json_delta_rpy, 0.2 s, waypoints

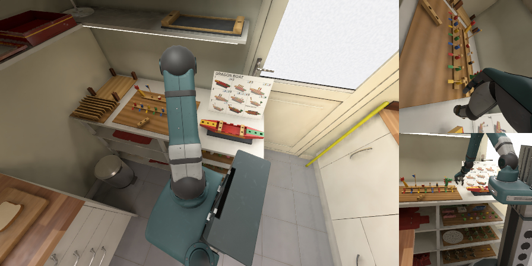R 311 -440 934, -20 -28 -94, 82 -58 -1, 21, tips 15 22 124, 15 72 125, 6 43 75. Base. Head -65 55. Camera -29 108 1670, 24 -52 -82, -91 -42 0

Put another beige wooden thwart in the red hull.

{"arm": {"position": {"x": 34.3, "y": 10.3, "z": -21.7}, "rotation": {"roll": -0.1, "pitch": -0.1, "yaw": 4.0}, "thumb": {"thumb_x": -0.4, "thumb_y": 0.3, "thumb_z": 0.2}, "index": {"index_x": -0.2, "index_y": -0.7, "index_z": 0.1}, "middle": {"middle_x": -0.1, "middle_y": 0.3, "middle_z": 0.0}}}
